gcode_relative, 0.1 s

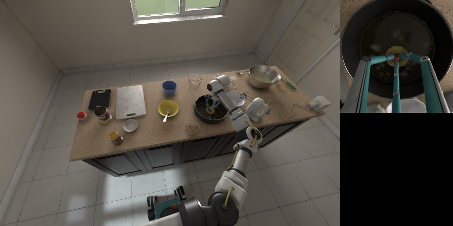R 649 -517 939, -1 0 -100, 86 -51 0, 14, tips 0 -13 199, 12 7 199, -12 7 199. Base. Head -15 55. Camera 110 -29 1819, 55 -14 -82, -26 -97 0

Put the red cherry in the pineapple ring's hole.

G91 G1 X0.0 Y0.0 Z0.0 A0.0 B0.0 C0.0 S12.0
M100 (thumb) 0.0 -2.0 0.5
M100 (index) 2.5 1.1 0.5
M100 (middle) -2.1 1.0 0.5
